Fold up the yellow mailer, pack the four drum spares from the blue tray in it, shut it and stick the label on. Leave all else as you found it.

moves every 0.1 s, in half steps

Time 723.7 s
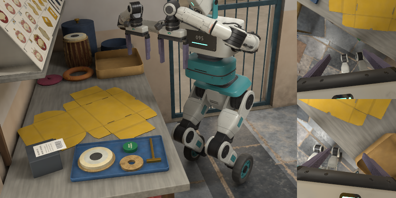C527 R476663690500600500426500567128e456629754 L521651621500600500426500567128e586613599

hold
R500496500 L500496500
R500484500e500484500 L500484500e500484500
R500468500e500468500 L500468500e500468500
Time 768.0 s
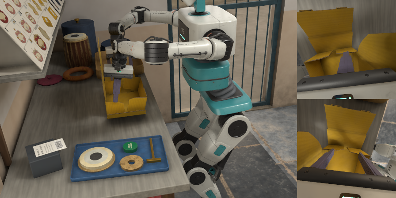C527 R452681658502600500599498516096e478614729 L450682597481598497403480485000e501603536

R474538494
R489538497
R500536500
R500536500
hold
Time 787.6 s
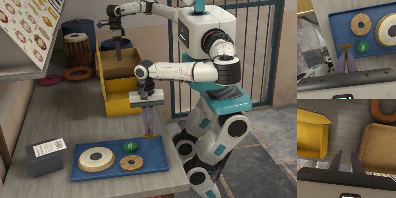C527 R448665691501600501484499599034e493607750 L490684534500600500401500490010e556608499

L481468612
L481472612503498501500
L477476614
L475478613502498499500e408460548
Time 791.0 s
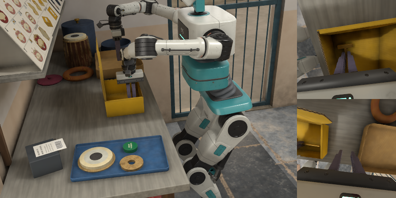C527 R448664691500600501484500599034e493607750 L467701622500600500401500484010e492605557

hold
hold
hold
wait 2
L500496500
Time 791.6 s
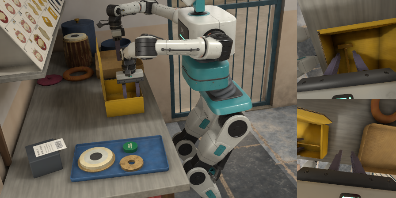C527 R448664691500600501484500599034e493607750 L467700622500600500401500485049e492605556

L500492500
L500464500
L500418500
L501394493
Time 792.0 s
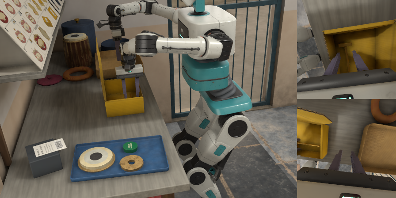C527 R448665691501600501484500599034e493607750 L467691622500600500401500484049e493600555

L499398482
L496424456
L494460421500498500500
L493486394502496499500e541492419
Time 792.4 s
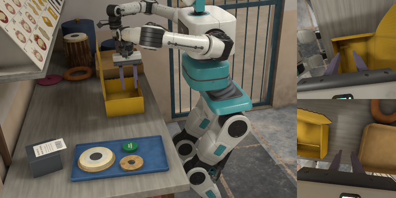C527 R448665691500600500484500599034e493607750 L466674612499600500401499484049e499592545

L490496381
L492500380499498498500
L494504379497496499500
L496504380
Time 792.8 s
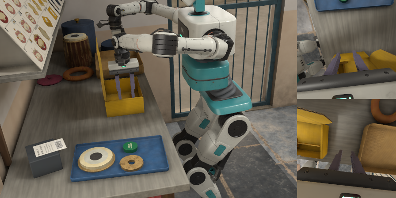C527 R448665691500600500484500599034e493607750 L464674585500600501402500481049e511594526

L499504381
L502504382499498498500e559514446
L506508381499496498500e560512452
L510508384e560514456
